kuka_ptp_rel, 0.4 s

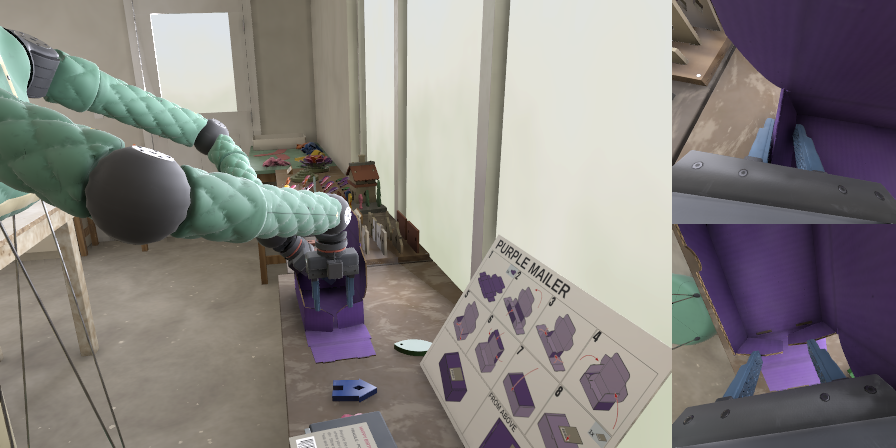R joints 70 23 -97 84 72 -74 -33, 794 -5 72, 0 0 -100, 99 14 0, 63. L joints 58 44 -96 103 11 -68 89, 790 221 40, 68 16 -71, 12 -99 -11, 28. Torso joints 867. Base. Camera 779 -999 560, 3 96 -29, 100 -4 -4

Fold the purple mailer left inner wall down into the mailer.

R: PTP_REL {A1 -0.02, A2 -0.03, A3 0.01, A4 -0.13, A5 0.05, A6 0.02, A7 -0.11}
L: PTP_REL {A1 -0.54, A2 -0.26, A3 0.09, A4 -0.78, A5 -0.35, A6 0.78, A7 0.13}
L: GRIP(24.0)
